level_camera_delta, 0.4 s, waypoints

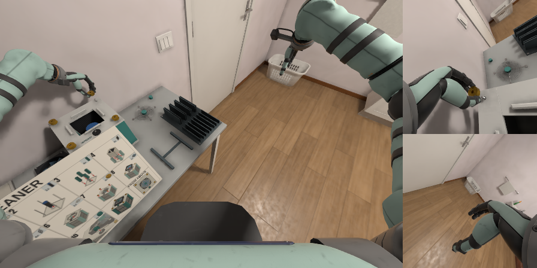R 322 296 518, 0 100 -3, 54 3 84, 69, tips 12 -2 104, 18 80 105, 3 80 105. L -488 398 496, 0 100 0, -17 0 -99, 18, tips 14 -23 105, 18 -55 106, 3 -53 105. Base. Head 0 52. Camera 621, 0 82 57, 100 0 0

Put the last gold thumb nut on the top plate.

R500500500500500500501t500500500i500501500m500501500 L499510499500500500485t501489497i499508498m501503499 E500499
